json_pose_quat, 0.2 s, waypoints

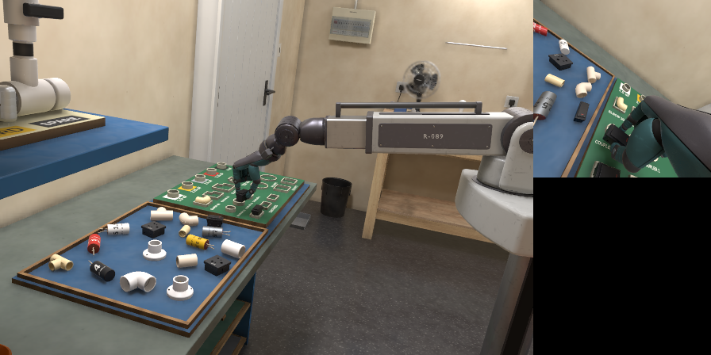R 702 -141 898, 0 0 -100, 90 -43 0, 2, tips 15 31 122, 16 64 122, 7 32 70, -8 29 64, -17 31 56. Base. Camera 622 1097 1337, 1 -95 -30, -99 -5 11
{"arm": {"position": [0.702, -0.141, 0.898], "rotation": [0.000, 0.846, 0.533, 0.001], "gripper": 0.002, "thumb": [0.015, 0.031, 0.122], "index": [0.016, 0.064, 0.122], "middle": [0.007, 0.032, 0.070], "ring": [-0.008, 0.029, 0.064], "little": [-0.017, 0.031, 0.056]}, "base": [0.000, 0.000, 0.000]}

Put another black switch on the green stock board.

{"arm": {"position": [0.646, -0.214, 0.888], "rotation": [-0.001, 0.803, 0.596, -0.001], "gripper": 0.000, "thumb": [0.016, 0.043, 0.118], "index": [0.017, 0.054, 0.120], "ring": [-0.008, 0.029, 0.063], "little": [-0.016, 0.031, 0.058]}}
